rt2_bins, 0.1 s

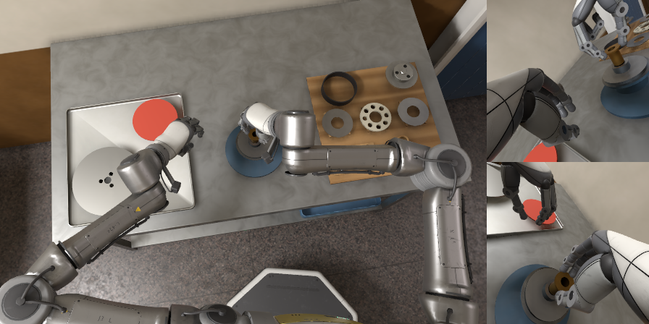R 592 190 138, 0 2 -100, 67 74 2, 29, tips 14 25 134, 26 70 136, 7 71 135, -11 47 60. L 571 360 114, 30 -16 -94, -84 43 -34, 22, tips 15 -32 134, 25 -70 136, 6 -69 136, -11 -70 131. Base. Camera 198 177 1138, 29 4 -95, 7 -100 -2

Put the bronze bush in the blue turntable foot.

0 128 127 127 128 128 128 220 128 128 128 128 128 128 128 128 128 128 128 128 128 128 128 128 128 128 202 128 128 128 128 128 128 128 128 128 128 128 128 128 128 128
